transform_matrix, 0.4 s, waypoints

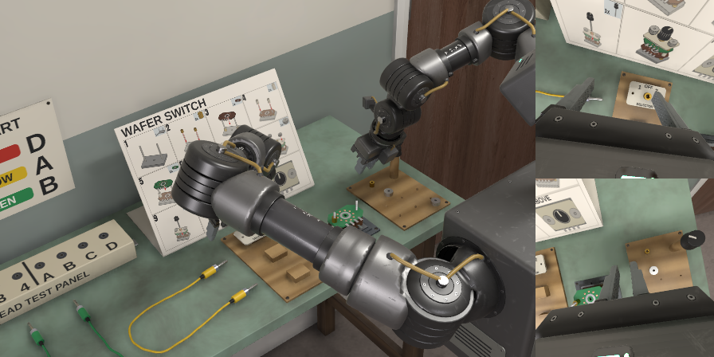R 599 -98 114, 45 0 -89, 0 -100 0, 20. L 661 229 76, 46 0 -89, 0 -100 0, 100. Base. Camera -419 842 1120, 67 -44 -60, -58 -81 -6
right matrix: 0.894 -0.004 0.448 0.599 -0.003 -1.000 -0.002 -0.098 0.448 0.001 -0.894 0.114; gripper: 0.020
left matrix: 0.887 0.004 0.462 0.661 0.006 -1.000 -0.001 0.229 0.462 0.003 -0.887 0.076; gripper: 0.100
base: 0.000 0.000 0.000

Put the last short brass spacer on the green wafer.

right matrix: 0.863 -0.238 0.445 0.632 -0.209 -0.971 -0.115 -0.152 0.459 0.006 -0.888 0.061
left matrix: 0.888 0.004 0.460 0.661 0.005 -1.000 0.000 0.228 0.460 0.002 -0.888 0.076
base: 0.000 0.000 0.001
